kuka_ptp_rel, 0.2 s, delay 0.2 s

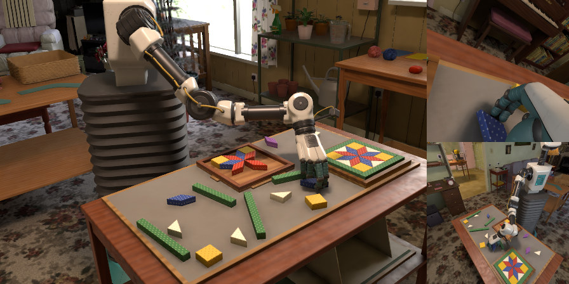R joints 37 23 55 -17 -81 76, 525 -545 33, 0 0 -100, 7 -100 0, 42, tips 15 18 124, 24 75 126, 6 75 125, -10 40 66, -22 39 60. Torso joints 321. Base. Camera 158 -1607 656, 6 91 -41, 99 -9 -5

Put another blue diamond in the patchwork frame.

GRIP(29.7)
SET_index({index_x 0.2, index_y -6.4, index_z 0.3})
SET_middle({middle_x 0.0, middle_y -5.4, middle_z 0.3})
